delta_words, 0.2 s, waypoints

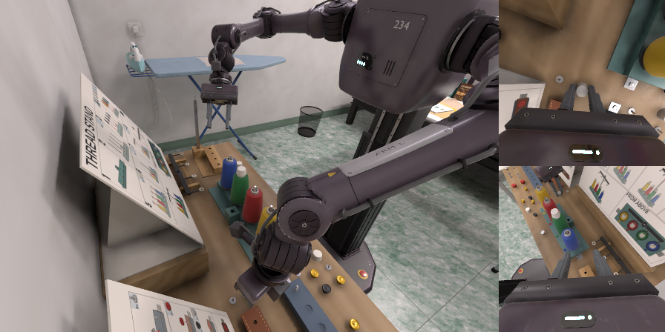R -72 342 664, 1 74 -67, -100 0 -2, 43. L 46 522 254, -14 98 16, 72 0 69, 23. Base. Camera 539, 4 60 80, 100 -7 0

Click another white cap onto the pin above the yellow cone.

R right 0 L up 10 tipaway 0 close 23 B500500500
